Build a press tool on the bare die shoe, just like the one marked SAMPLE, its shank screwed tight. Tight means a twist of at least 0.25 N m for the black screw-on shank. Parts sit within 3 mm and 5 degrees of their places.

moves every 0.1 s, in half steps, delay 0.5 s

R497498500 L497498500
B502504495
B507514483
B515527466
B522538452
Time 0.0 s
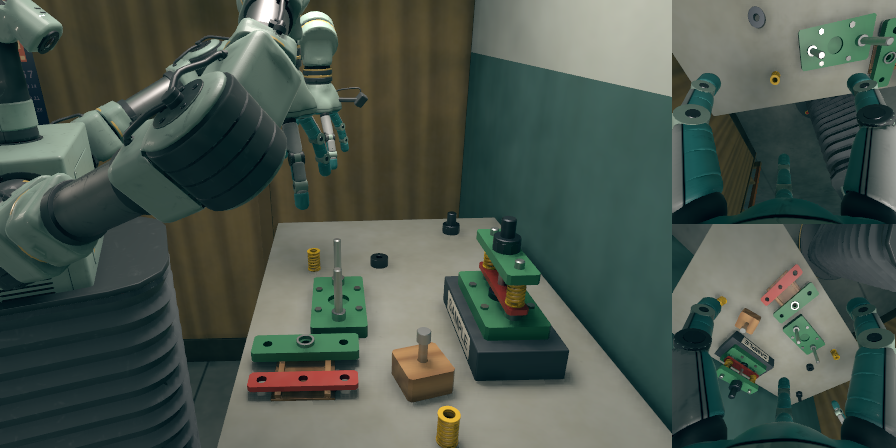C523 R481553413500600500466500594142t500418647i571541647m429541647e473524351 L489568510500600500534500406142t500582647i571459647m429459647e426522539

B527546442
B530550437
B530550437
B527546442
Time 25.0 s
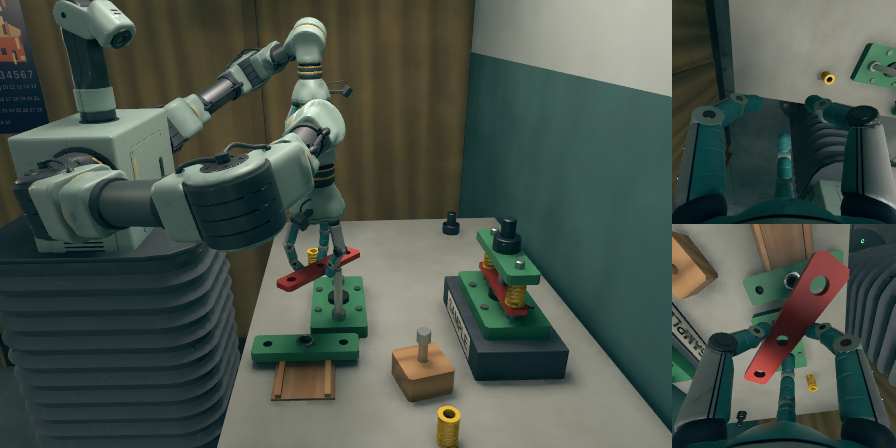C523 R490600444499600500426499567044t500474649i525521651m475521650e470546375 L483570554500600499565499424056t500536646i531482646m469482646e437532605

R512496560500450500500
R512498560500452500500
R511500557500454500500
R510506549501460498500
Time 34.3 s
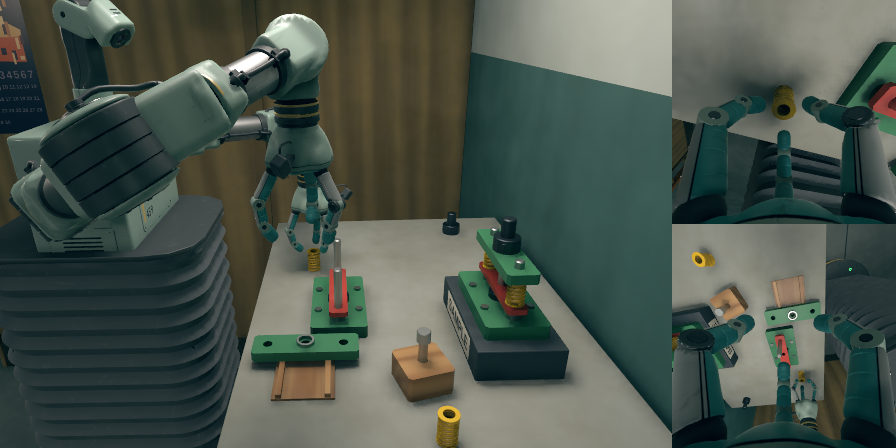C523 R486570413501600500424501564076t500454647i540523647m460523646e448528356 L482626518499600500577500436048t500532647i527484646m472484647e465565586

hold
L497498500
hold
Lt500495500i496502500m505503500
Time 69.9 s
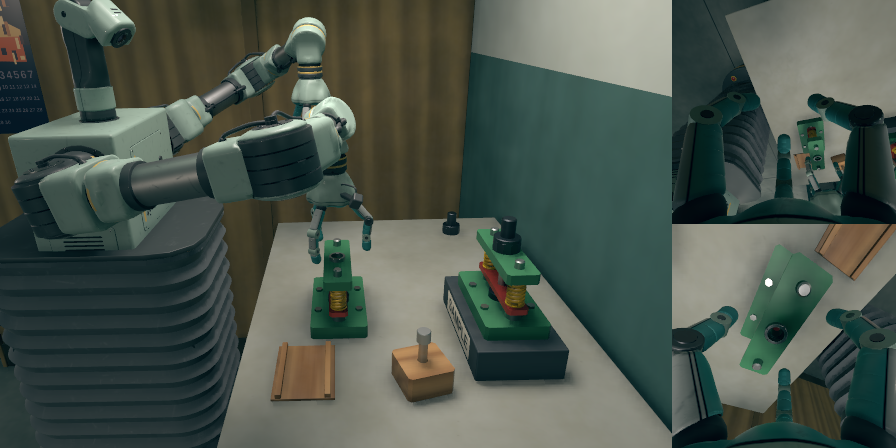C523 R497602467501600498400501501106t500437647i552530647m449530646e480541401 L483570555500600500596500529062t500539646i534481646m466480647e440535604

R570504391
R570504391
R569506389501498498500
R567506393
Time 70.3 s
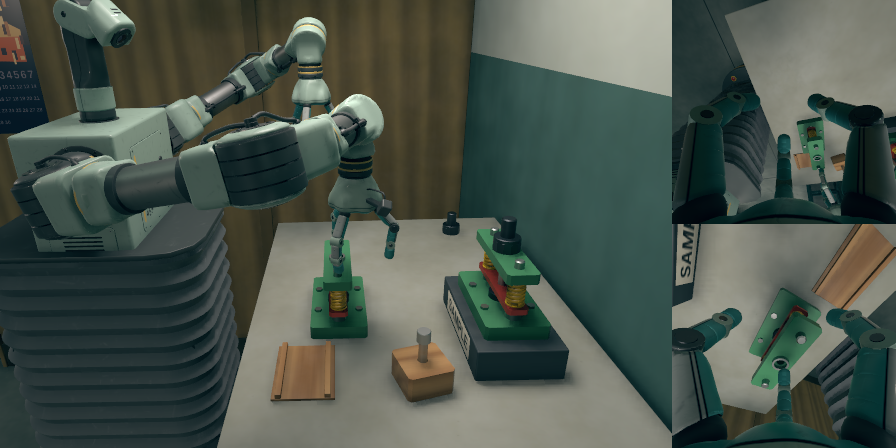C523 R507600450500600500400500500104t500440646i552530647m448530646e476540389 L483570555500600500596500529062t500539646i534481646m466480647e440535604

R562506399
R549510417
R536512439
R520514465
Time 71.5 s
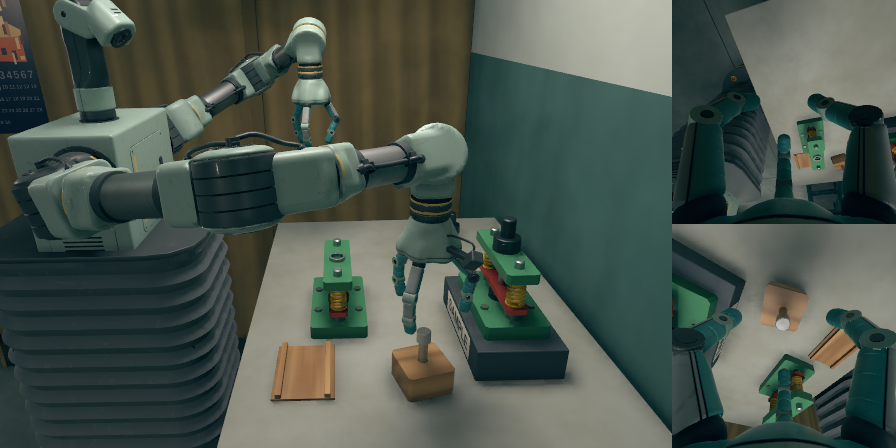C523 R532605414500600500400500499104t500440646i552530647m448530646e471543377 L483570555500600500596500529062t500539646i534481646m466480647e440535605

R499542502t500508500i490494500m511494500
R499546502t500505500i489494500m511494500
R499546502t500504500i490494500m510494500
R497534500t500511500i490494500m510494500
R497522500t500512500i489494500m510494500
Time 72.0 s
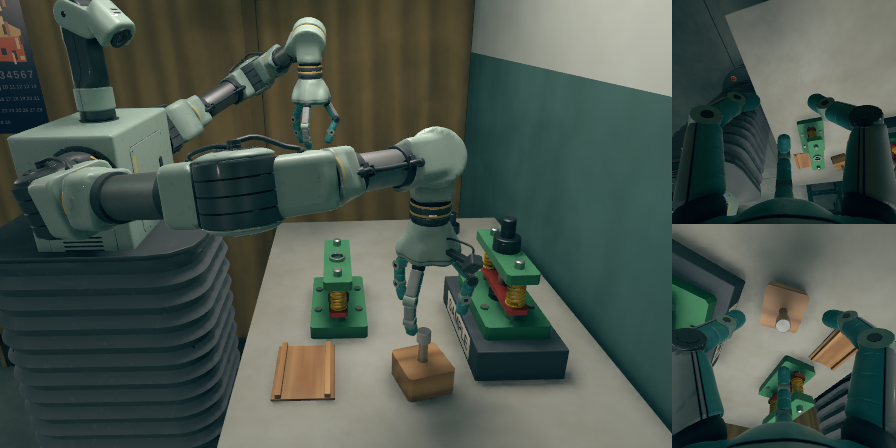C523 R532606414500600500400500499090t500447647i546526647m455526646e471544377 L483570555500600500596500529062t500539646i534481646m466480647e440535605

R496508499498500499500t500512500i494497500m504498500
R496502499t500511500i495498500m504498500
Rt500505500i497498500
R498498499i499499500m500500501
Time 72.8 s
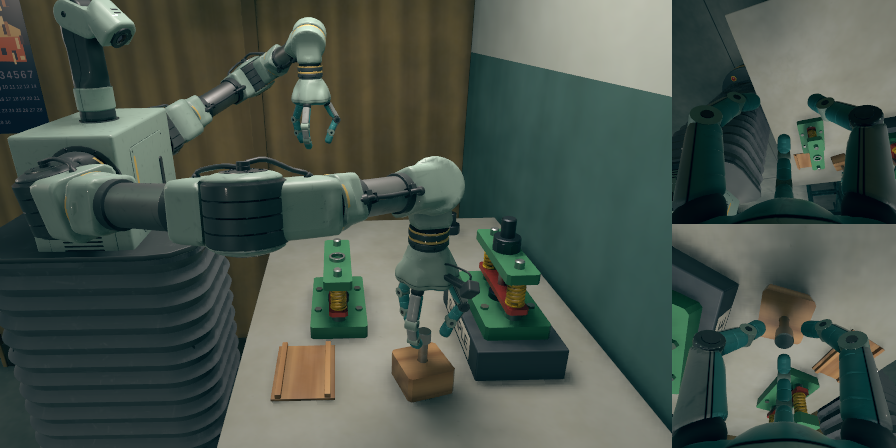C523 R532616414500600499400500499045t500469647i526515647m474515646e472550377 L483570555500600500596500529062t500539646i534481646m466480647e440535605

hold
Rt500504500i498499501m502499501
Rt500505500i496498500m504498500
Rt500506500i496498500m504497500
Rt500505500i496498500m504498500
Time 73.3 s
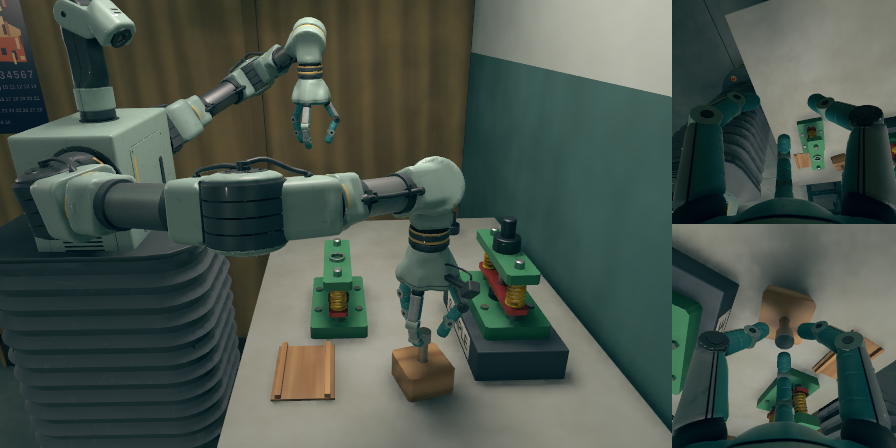C523 R532616414500600499400500499038t500472646i522513646m477513646e472550377 L483570555500600500596500529062t500539646i534481646m466480647e440535605

Rt500505500i496498500m504498500
Rt500505500i495497500m504498500
Rt500502499i497498499m502499499
Rt500507496i490494494m510494494
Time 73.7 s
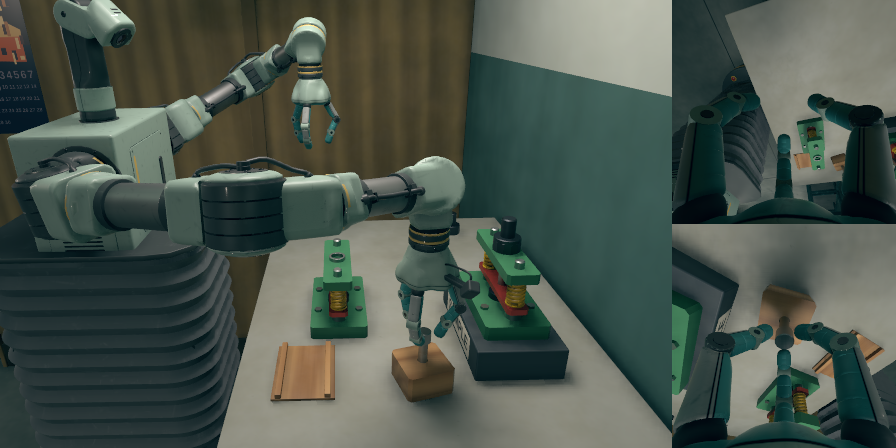C523 R532616414500600499400500499028t500478647i519511647m481511647e472550377 L483570555500600500596500529062t500539646i534481646m466480647e440535605

Rt500513493i483490489m517490490
Rt500516491i480488487m520488487
Rm520489488
R496488499t500515492i481489488
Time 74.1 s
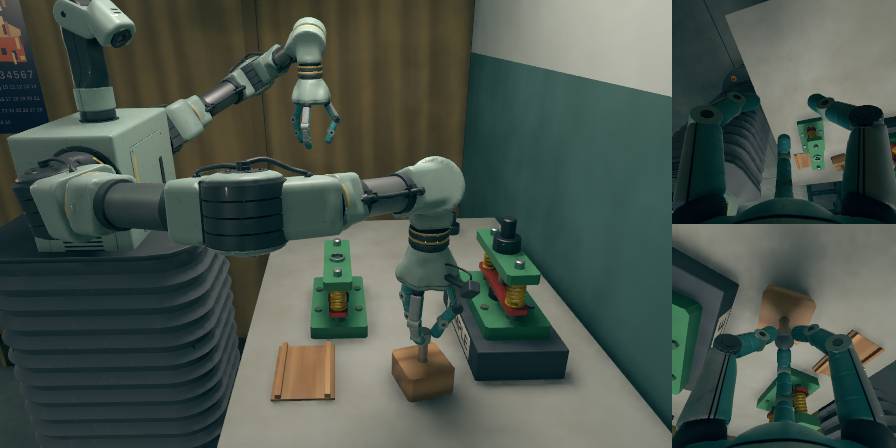C523 R532616414500600499400500499020t500483647i516509647m484509647e472550377 L483570555500600500596500529062t500539646i534481646m466480647e440535605

R496472499
R497444500
R497412500
R492392511
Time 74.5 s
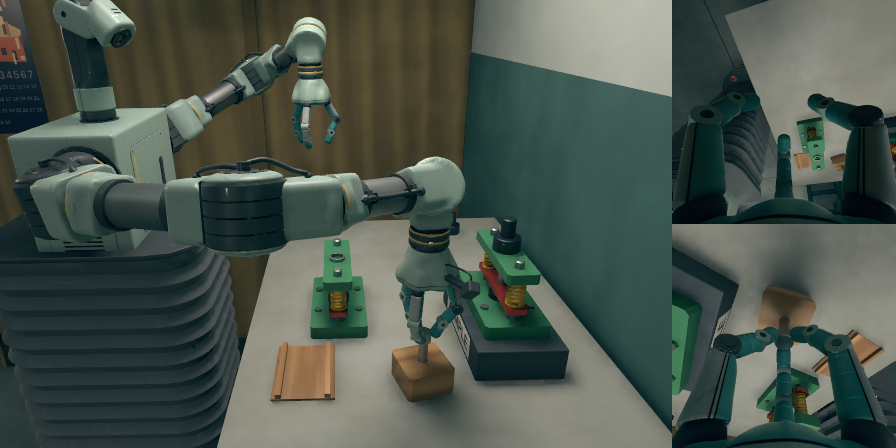C523 R532616414500600499400500499017t500484646i514508646m485508646e472550377 L483570555500600500596500529062t500539646i534481646m466480647e440535605

R479388529
R463402555
R446422579
R435438598
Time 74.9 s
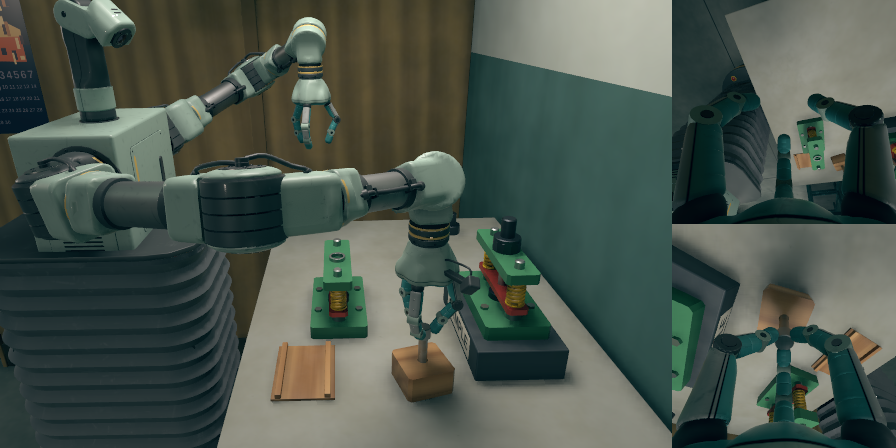C523 R532613414500600499400500499017t500484646i514508646m485508646e472548377 L483570555500600500596500529062t500539646i534481646m466480647e440535605

R430446609
R426448614
R426450614
R424454613
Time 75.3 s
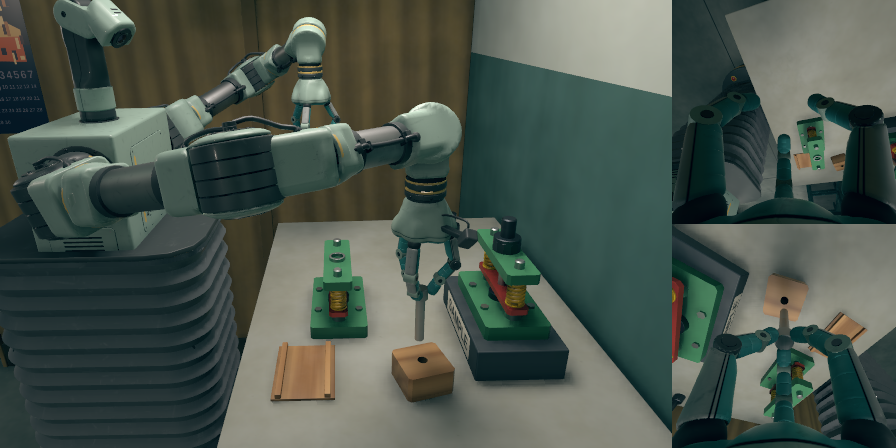C523 R530596418500600499400500499017t500484646i514508646m485508646e471538379 L483570555500600500596500529062t500539646i534481646m466480647e440535605

R424458613
R424468613
R426482614
R433500602
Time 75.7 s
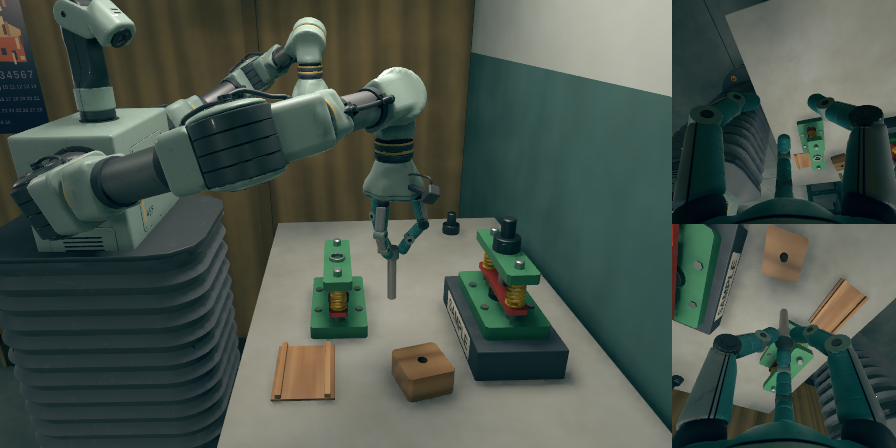C523 R519587436501600499400501499017t500484646i514508646m485508646e471531384 L483570555500600500596500529062t500539646i534481646m466480647e440535605

R445516581
R462520554
R479518527
R490512510
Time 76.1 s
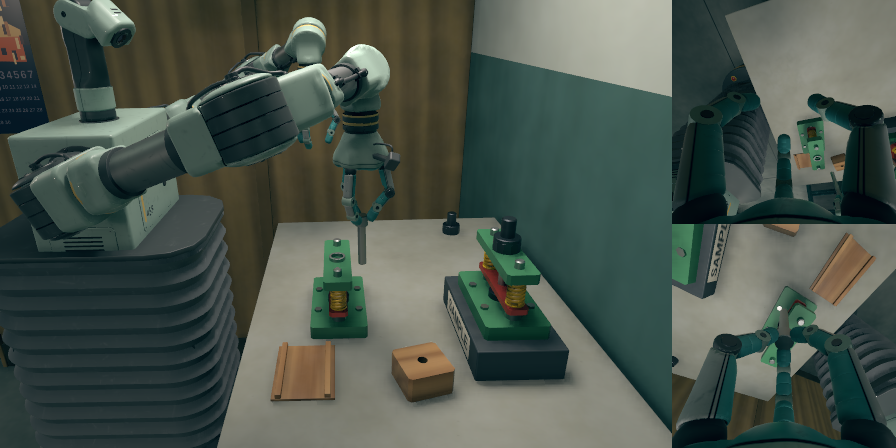C523 R507580455501600499400501499017t500484646i514508646m485508646e473527393 L483570555500600500596500529062t500539646i534481646m466480647e440535605

hold
hold
Rt500514493m520490488
R497496498
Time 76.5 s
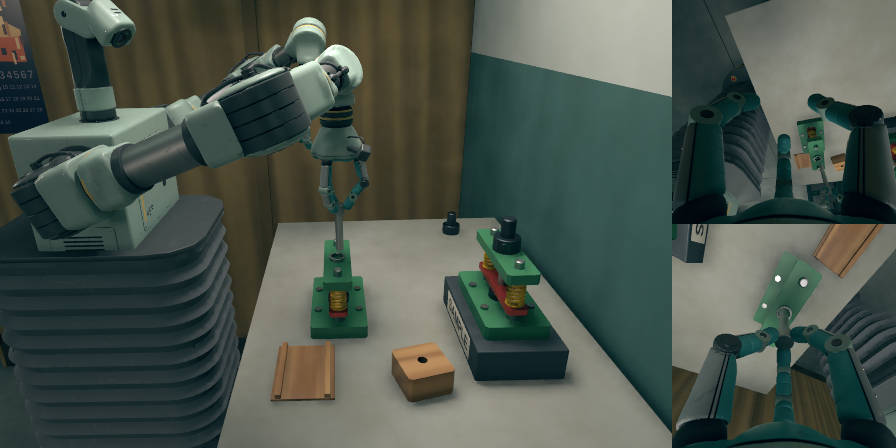C523 R498582470500600499400500499017t500484646i514508646m485508646e476527403 L483570555500600500596500529062t500539646i534481646m466480647e440535604

hold
hold
hold
hold
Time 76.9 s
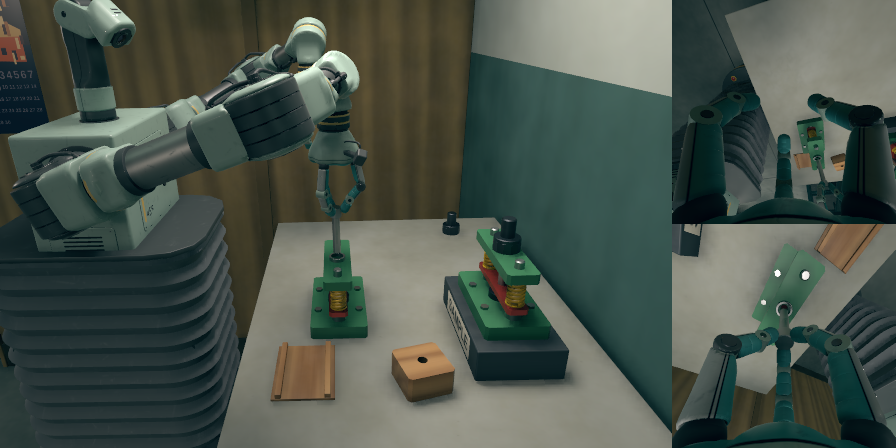C523 R497584471500600499400500499017t500484646i514508646m485508646e477529404 L483570555500600500596500529062t500539646i534481646m466480647e440535604

hold
R498496496
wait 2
R498498496
R498502496502500501500
R499506494
R499508494
R499510494502500501500
R499510494
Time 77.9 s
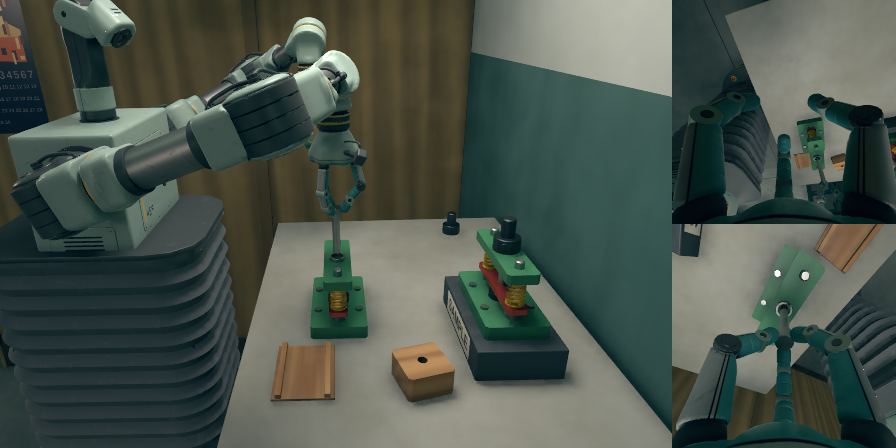C523 R497584471500600499400500499017t500484646i514508646m485508646e477528404 L483570555500600500596500529062t500539646i534481646m466480647e440535605

R499512494
R498512496
R497512498
R497510498
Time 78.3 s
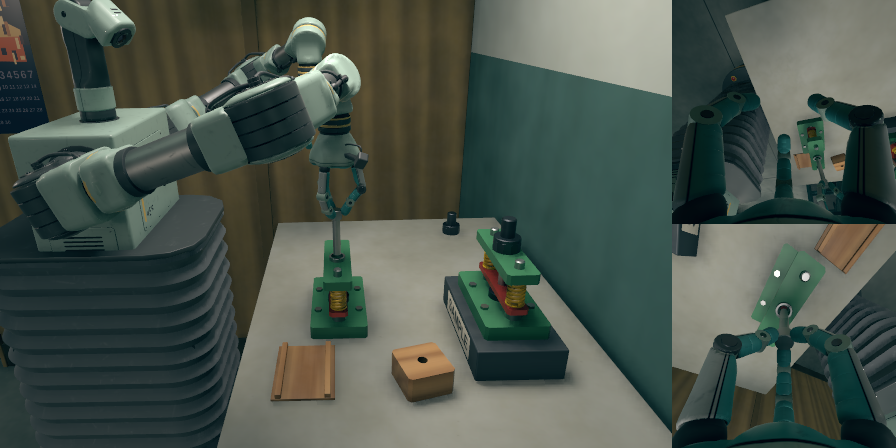C523 R497585471500600500400500499017t500484646i514508646m485508646e477529403 L483570555500600500596500529062t500539646i534481646m466480647e440535604

R497506498
hold
R498496496
hold
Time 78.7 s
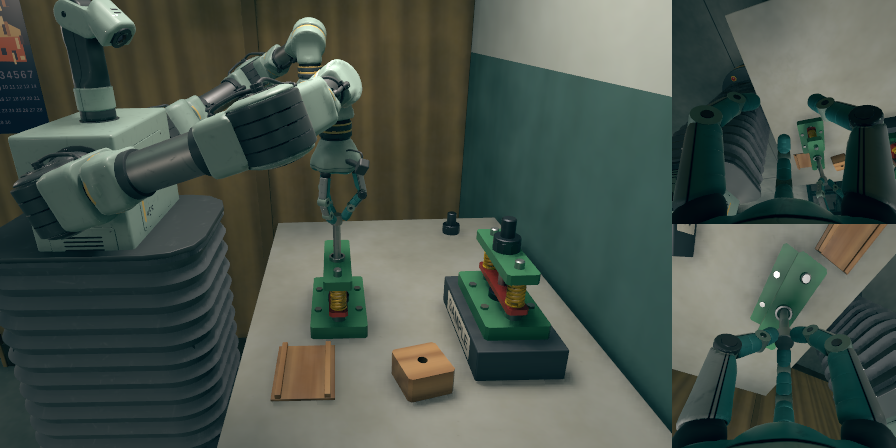C523 R498588470499600500400499499017t500484646i514508646m485508646e478531402 L483570555500600500596500529062t500539646i534481646m466480647e440535604

hold
hold
hold
hold
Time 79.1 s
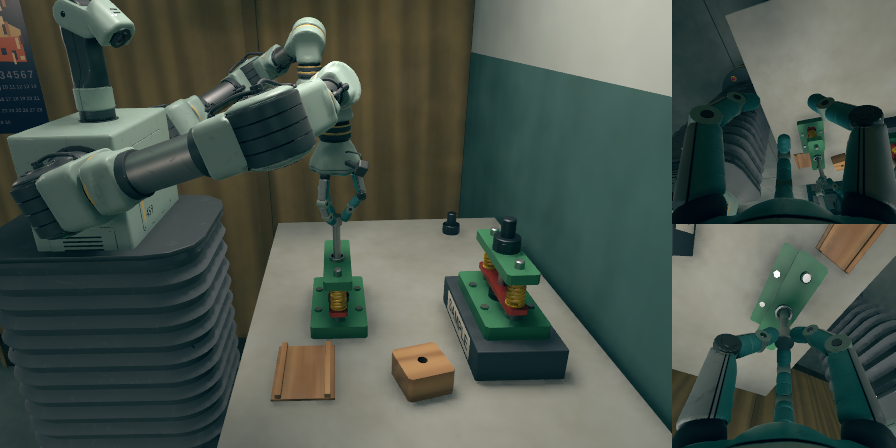C523 R497588470499600500400499499017t500484646i514508646m485508646e478532402 L483570555500600500596500529062t500539646i534481646m466480647e440535605

R497494498
R498488499
R498482499
R497478500
R496480499
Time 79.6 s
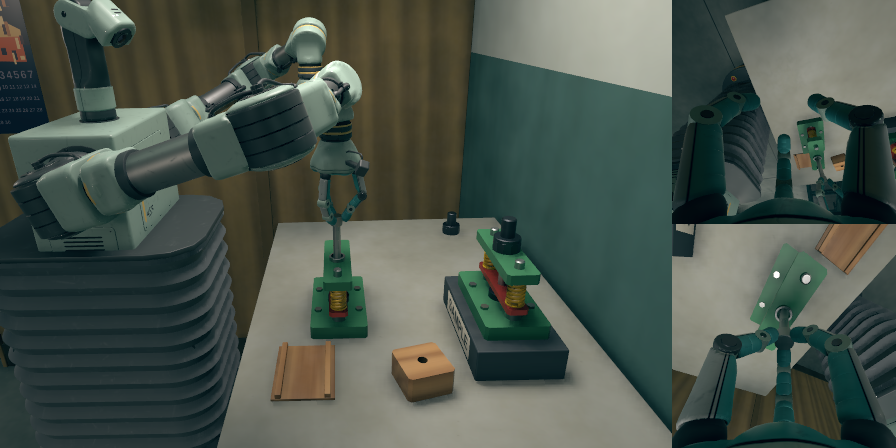C523 R497588470499600500400499499017t500484646i514508646m485508646e478532402 L483570555500600500596500529062t500539646i534481646m466480647e440535604

R496482499
R497486498
Rm520491488
hold
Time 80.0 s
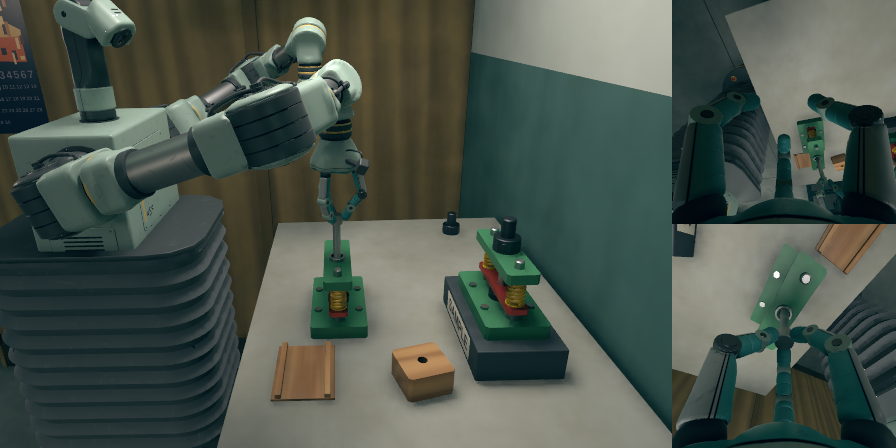C523 R498587470499600500400499499017t500484646i514508646m485508646e477531402 L483570555500600500596500529062t500539646i534481646m466480647e440535604

hold
hold
R498500499501500498500
R498504499
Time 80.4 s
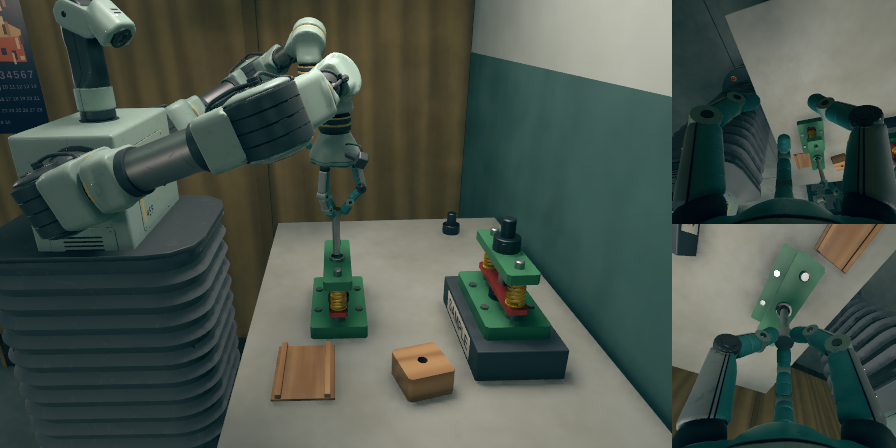C523 R497585470499600500400499499017t500484646i514508646m485508646e477529403 L483570555500600500596500529062t500539646i534481646m466480647e440535605

R498508499
R497510498
R498510496
R498510496
R497510498
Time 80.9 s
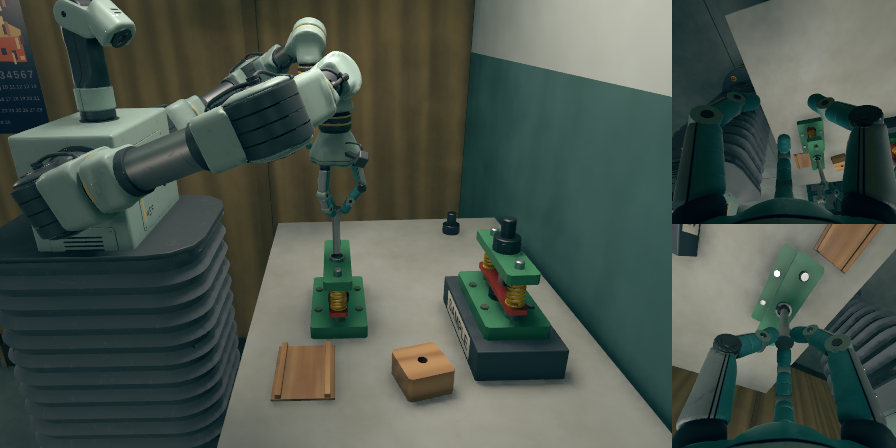C523 R497584470499600500400499499017t500484646i514508646m485509646e477529403 L483570555500600500596500529062t500539646i534481646m466480647e440535605

R497510498
R497510498
R498508499
hold
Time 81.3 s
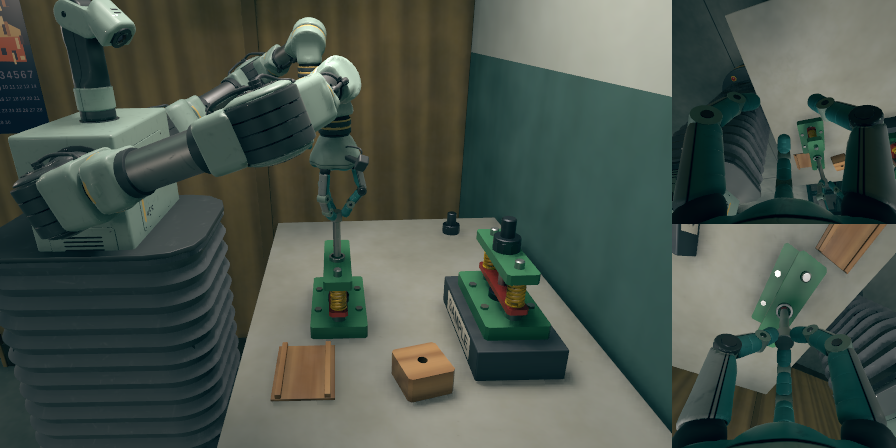C523 R498586470500600501400500499017t500484646i514508646m485509646e477530403 L483570555500600500596500529062t500539646i534481646m466480647e440535605

hold
R497498498
hold
hold
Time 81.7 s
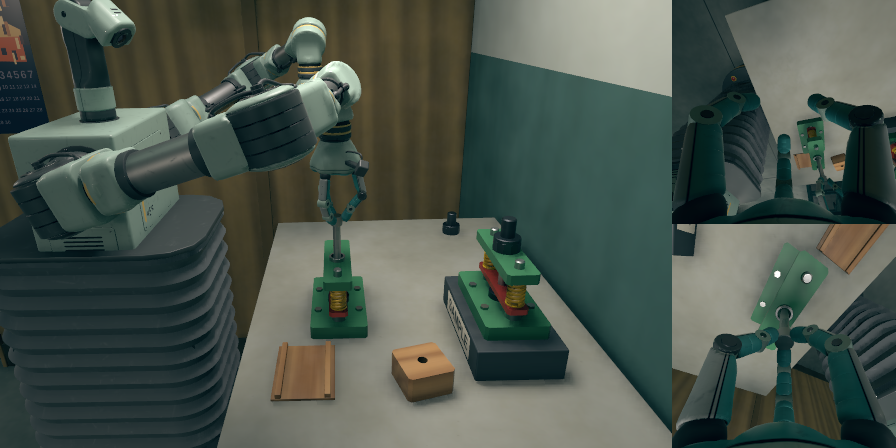C523 R498588470500600501400500499017t500484646i514508646m485509646e478532402 L483570555500600500596500529062t500539646i534481646m466480647e440535604

hold
R497506498
R497518498
R497538498
R498554499
R498562499
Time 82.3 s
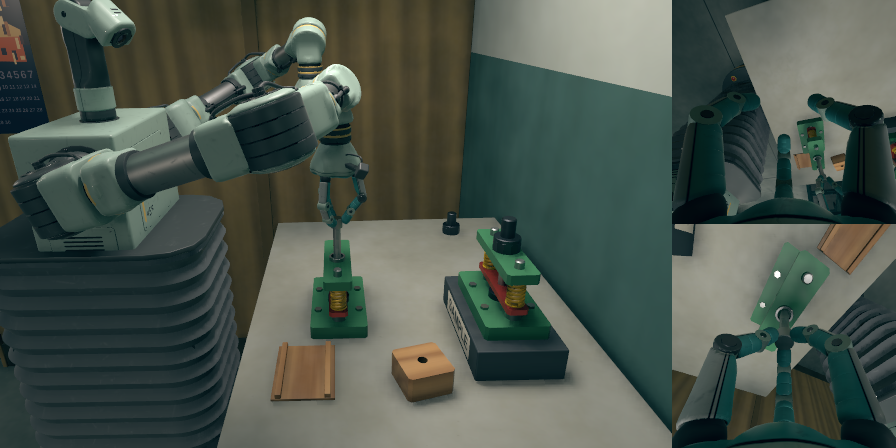C523 R498589470500600501400500499017t500484646i514508646m485509646e478532402 L483570555500600500596500529062t500539646i534481646m466480647e440535605

R497562498
R497550498
R497538498
R497524498501500498500
